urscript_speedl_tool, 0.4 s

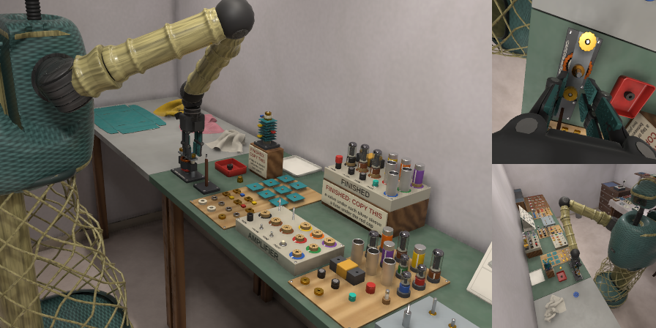R -187 708 1836, -1 100 -1, 83 2 56, 30. Base. Camera 819, 1 38 92, 100 -2 0

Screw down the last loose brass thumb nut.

speedl(in_tool([-0.018, -0.032, 0.000, 0.00, 0.00, 0.00]), a=5)
rq_move(187)
set_base([0.000, 0.000, 0.000])
